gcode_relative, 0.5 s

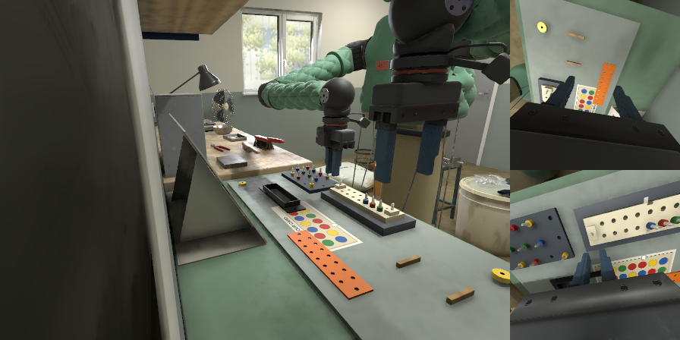R 733 215 961, 0 0 -100, 20 98 0, 18. L 921 512 1073, 0 0 -100, 98 -20 0, 72. Base. Camera 1299 706 1193, -50 -81 -30, -84 54 -3

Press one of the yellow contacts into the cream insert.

T1 G91 G1 X-3.5 Y-74.7 Z-21.4
T2 G91 G1 X-0.2 Y0.1 Z0.1
M100 (base) 0.0 0.1 0.1
